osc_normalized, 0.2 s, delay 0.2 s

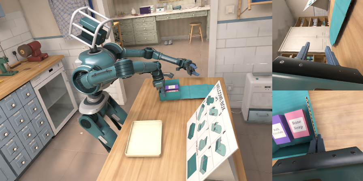R 462 -37 927, 19 2 -98, 9 -100 0, 2. L 665 226 966, 50 -86 7, 25 7 -97, 50. Base. Camera 658 -1138 1607, -29 83 -49, 96 25 -15

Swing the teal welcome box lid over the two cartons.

[-0.081, -0.008, 0.014, 0.029, -0.141, 0.063, 0.99, 0.000, 0.000, 0.000, 0.000, 0.000, 0.000, 0.09, 0.000, 0.000, 0.000]
